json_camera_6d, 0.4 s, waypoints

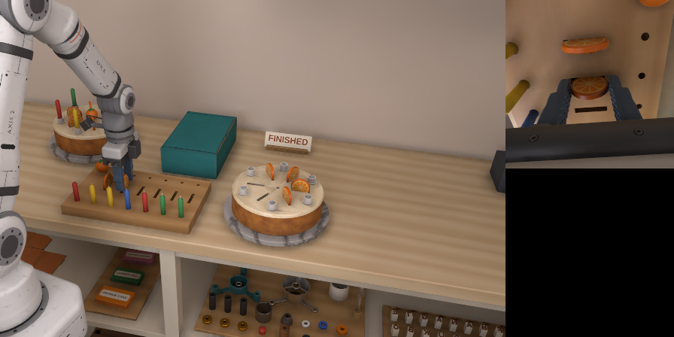R -323 31 1288, -4 86 51, 20 -49 85, 42. Base. Camera 752, 4 -86 -52
{"arm": {"position": [-0.323, 0.031, 1.288], "rotation": [-0.979, -0.137, 0.149, 0.198, -0.493, 0.847], "gripper": 0.042}, "base": [0.000, 0.000, 0.000]}

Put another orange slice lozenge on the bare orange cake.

{"arm": {"position": [-0.281, -0.015, 1.248], "rotation": [-0.958, -0.181, 0.224, 0.285, -0.479, 0.830], "gripper": 0.041}, "base": [0.000, 0.000, 0.000]}
